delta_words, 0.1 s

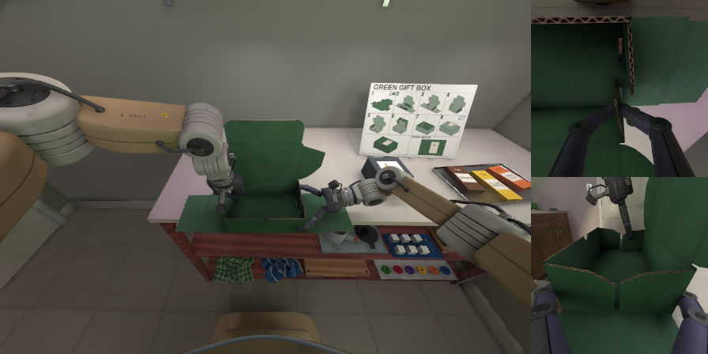R 96 481 341, -97 26 -3, -3 0 100, 126, tips 0 -86 138, 0 81 140. L -112 454 366, -1 94 34, -100 0 -3, 0, tips 0 6 145, 0 -8 146. Base. Head 0 45. Camera 1313, 0 71 70, 100 0 0

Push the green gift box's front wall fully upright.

R left 1 down 1 near 2 tipaway 0t500518508i500475508 L right 1 up 2 away 1 cw 1 open 1t500488494i500518491 B500500500
